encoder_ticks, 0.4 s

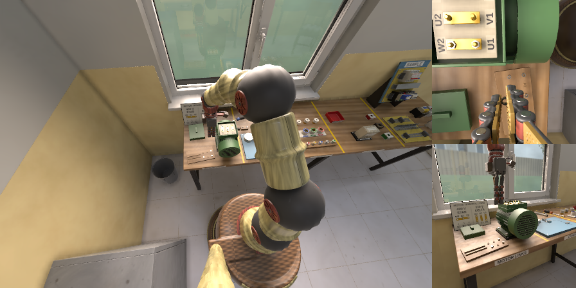R joints -16 13 31 92 1 45 -76, 564 156 213, -1 1 -100, -100 -2 1, 6. Torso joints 254. Camera 45 186 950, 51 -6 -86, -11 -99 0
1867,2191,2397,3097,2057,2555,1187,6,254

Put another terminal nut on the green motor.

1955,2183,2374,3079,2053,2607,558,0,254
